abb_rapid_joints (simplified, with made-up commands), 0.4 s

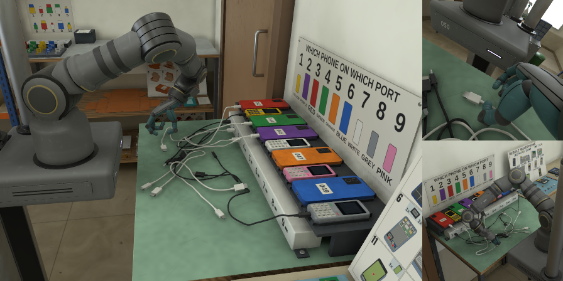R joints 12 60 60 102 147 -90 72, 296 153 34, 1 -37 -93, -100 -2 0, 16, tips 14 20 90, 14 59 91, 5 37 63. Torso joints 564. Base. Camera 297 -776 502, 14 88 -46, 99 -15 1
MoveAbsJ [11.6,59.7,60.1,101.8,147.5,-90.4,71.7], v10, fine, tool0;
g_MoveTo 15.5;
Set_thumb [13.6,19.7,90.2];
Set_index [14.1,58.9,91.3];
Set_middle [5.3,36.7,62.8];
Set_torso [563.9];
Set_base [0.0,0.0,0.0];

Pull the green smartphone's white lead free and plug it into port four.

MoveAbsJ [11.0,61.8,57.3,104.5,141.8,-88.4,67.4], v80, fine, tool0;
g_MoveTo 15.8;
Set_thumb [13.6,19.6,90.2];
Set_index [13.4,58.5,91.5];
Set_middle [5.0,36.7,63.1];
Set_base [0.0,0.1,0.0];
